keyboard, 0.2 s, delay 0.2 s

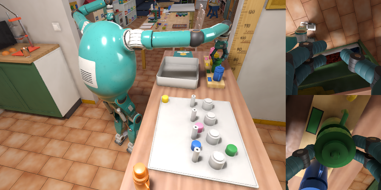R 519 521 1061, 2 100 1, 98 -2 20, 47, tips 0 -31 145, 12 32 146, -12 33 146. L -301 378 1509, -1 100 -1, 56 1 83, 19, tips 0 19 145, 12 -17 147, -12 -17 147. Base. Camera 1475, -4 61 79, 100 6 0

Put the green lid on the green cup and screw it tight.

R> f1 x15 L> x1
